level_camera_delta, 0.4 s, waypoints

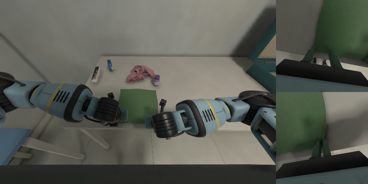R 90 482 211, 2 90 44, 100 -1 -2, 8. L -101 468 217, 1 96 29, 100 -1 -1, 46. Base. Head 0 49. Camera 501, 0 75 66, 100 0 0

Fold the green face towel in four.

R500501500500500500499 L499514500
